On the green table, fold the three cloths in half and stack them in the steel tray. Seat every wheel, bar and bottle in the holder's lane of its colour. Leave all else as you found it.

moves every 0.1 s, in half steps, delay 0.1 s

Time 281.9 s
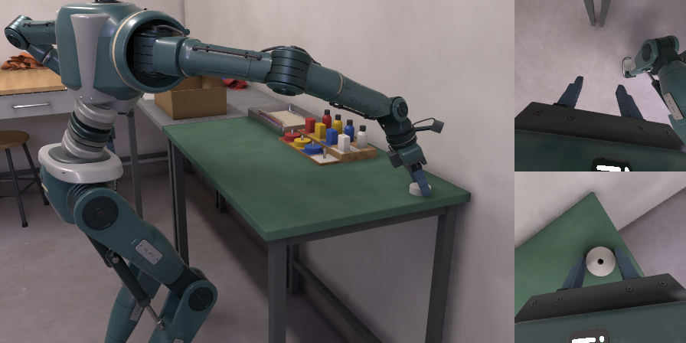C520 R600627574542591502505500400053e517549541 L376651711509600502526499403060e317545707

R500500500500500500495
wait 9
R500482500
R495464505e495474489
R476458525500494500500
R455466546498488500500
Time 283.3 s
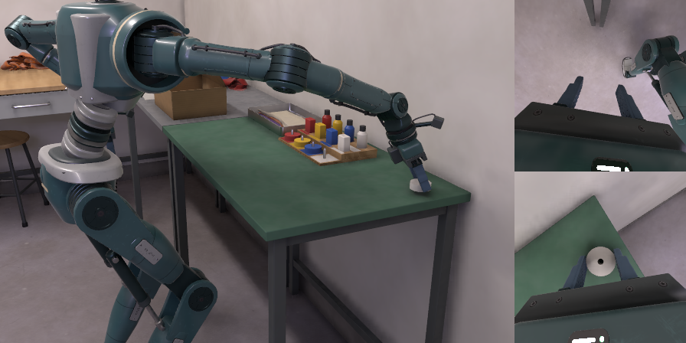C520 R600623575542591502505500400049e516546540 L376651711509600501526499403060e317545707

R444476557498486500500
R439484560500486500500
R439488562502486502500
R439488564502486502500
R439488564500486500500
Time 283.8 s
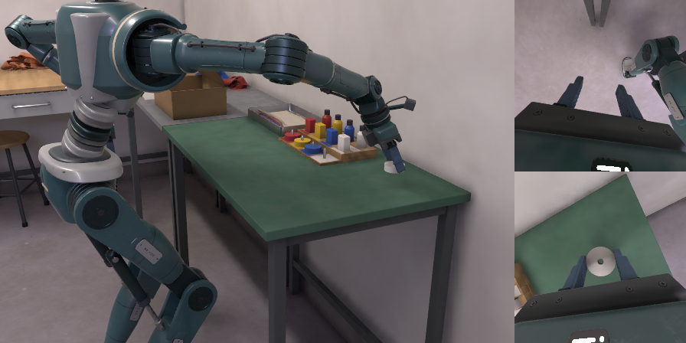C520 R585617590542591507517500401049e514542535 L376651711509600502526499403060e317545707

R439490564500486500500
R439488564500486500500e505488511
R439488564500486500500
R437488564500486502500
R436490566500486502500
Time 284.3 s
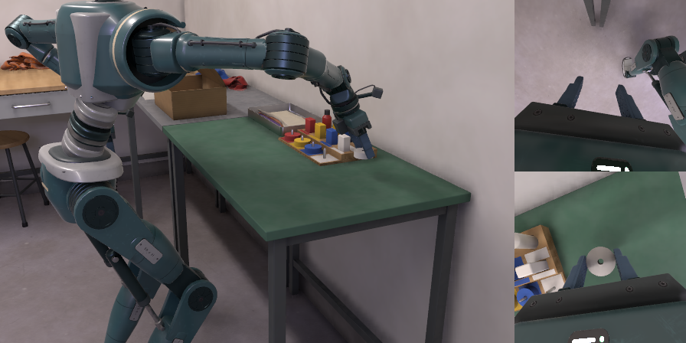C520 R569613607541590512529499404049e515539537 L376651711509600502526499403060e317545708

R442492567500488500500
R446494571500490500500e516490545
R451500574
R459506573
R470514558
